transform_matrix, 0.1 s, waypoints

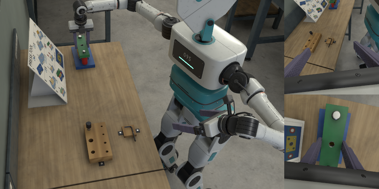R 354 -644 92, -4 -11 -99, -95 31 0, 56. L 362 276 320, 9 -82 -57, -100 -5 -7, 128. Base. Camera 1033 856 1220, -45 -59 -68, -83 56 6
right matrix: -0.307 -0.951 -0.037 0.354 -0.944 0.309 -0.111 -0.644 0.117 0.001 -0.993 0.092; gripper: 0.056
left matrix: -0.030 -0.996 0.086 0.362 -0.574 -0.053 -0.817 0.276 0.818 -0.074 -0.570 0.320; gripper: 0.128
base: 0.000 0.000 0.000

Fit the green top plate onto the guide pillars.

right matrix: -0.300 -0.953 -0.034 0.353 -0.946 0.302 -0.115 -0.643 0.120 -0.002 -0.993 0.090; gripper: 0.046
left matrix: -0.031 -0.996 0.086 0.361 -0.573 -0.053 -0.818 0.278 0.819 -0.075 -0.569 0.321
